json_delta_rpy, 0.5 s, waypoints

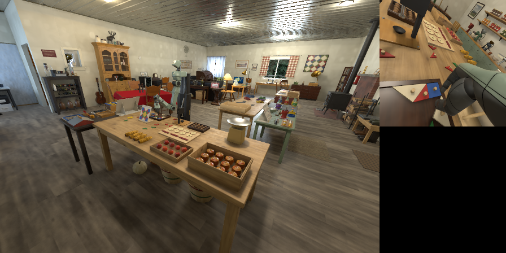R 501 -11 88, 1 -1 -100, 68 73 -1, 10, tips 20 35 149, 21 77 151, 8 52 89, -13 49 79. Base. Camera 1933 1595 756, -76 -53 -38, -59 81 3

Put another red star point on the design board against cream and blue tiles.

{"arm": {"position": {"x": 46.6, "y": 147.0, "z": -1.1}, "rotation": {"roll": 0.2, "pitch": 0.1, "yaw": 34.0}, "thumb": {"thumb_x": -0.3, "thumb_y": -0.7, "thumb_z": 0.0}, "index": {"index_x": -0.1, "index_y": 0.0, "index_z": 0.0}, "middle": {"middle_x": 0.0, "middle_y": -0.1, "middle_z": 0.3}, "ring": {"ring_x": 0.0, "ring_y": 0.2, "ring_z": -0.3}}}
